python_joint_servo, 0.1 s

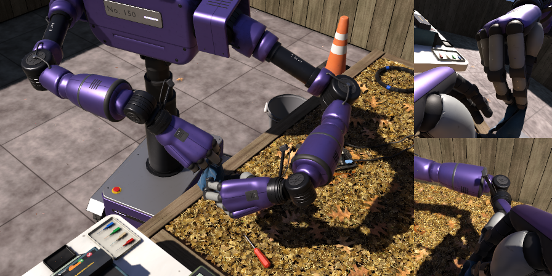R joints 85 -18 -86 70 -82 51 -165, 441 481 864, -50 13 -86, 25 97 0, 0, tips 26 70 218, 41 88 220, 11 90 220, -18 75 98, -39 73 89. L joints -9 68 6 95 133 -81 -25, 461 528 775, -52 -67 -53, -79 61 0, 36, tips 26 -51 218, 41 -113 219, 11 -113 219, -17 -71 116, -37 -69 104. Torso joints 344. Camera 1665 1085 2066, -69 -35 -63, -45 89 0
right.servo_j([1.487, -0.310, -1.500, 1.230, -1.425, 0.887, -2.877])
right.gripper.move(0.000)
right.move_thumb(0.026, 0.070, 0.218)
right.move_index(0.041, 0.088, 0.220)
right.move_middle(0.011, 0.090, 0.220)
right.move_ring(-0.018, 0.075, 0.098)
right.move_little(-0.039, 0.073, 0.089)
left.servo_j([-0.149, 1.186, 0.100, 1.661, 2.328, -1.407, -0.442])
left.gripper.move(0.036)
left.move_thumb(0.026, -0.051, 0.218)
left.move_index(0.041, -0.113, 0.219)
left.move_middle(0.011, -0.113, 0.219)
left.move_ring(-0.017, -0.071, 0.116)
left.move_little(-0.037, -0.069, 0.104)
torso.move(0.344)

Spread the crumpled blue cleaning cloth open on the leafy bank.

right.move_thumb(0.028, 0.088, 0.211)
right.move_index(0.039, 0.079, 0.216)
right.move_middle(0.010, 0.080, 0.215)
right.move_ring(-0.017, 0.075, 0.098)
right.move_little(-0.038, 0.073, 0.089)
left.servo_j([-0.148, 1.185, 0.098, 1.660, 2.327, -1.408, -0.443])
left.move_thumb(0.027, -0.051, 0.218)
left.move_index(0.041, -0.113, 0.220)
left.move_little(-0.037, -0.068, 0.103)
